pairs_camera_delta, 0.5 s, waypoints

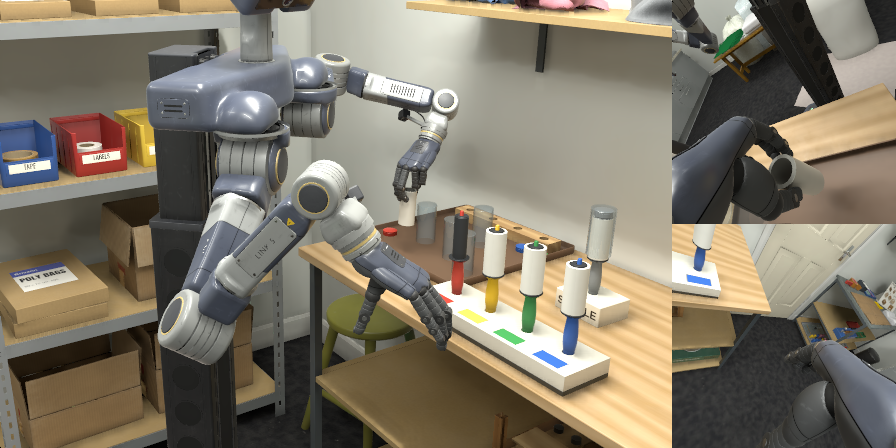R 92 152 1095, -1 94 34, 98 7 -18, 96, tips 15 -12 123, 21 106 124, 4 106 125, -13 107 122, -28 104 102. L 178 -73 1890, -4 93 37, 63 -27 73, 32, tips 15 -22 124, 24 -69 125, 7 -69 125, -10 -43 56, -22 -41 51. Base. Camera 731, 1 -94 -34

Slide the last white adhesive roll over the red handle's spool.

R: position x=+0 y=+0 z=+0 rotation rx=+0.1 ry=+0.0 rz=+0.0 | L: position x=+89 y=-33 z=-173 rotation rx=+4.3 ry=+0.0 rz=+5.9 grip=-15 thumb thumb_x=+1 thumb_y=-13 thumb_z=-2 index index_x=-1 index_y=+7 index_z=-2 middle middle_x=+0 middle_y=+5 middle_z=-2 ring ring_x=+0 ring_y=+0 ring_z=+1 little little_x=+0 little_y=+0 little_z=+0 | base forward=+0 left=+0 turn_left=+0.0
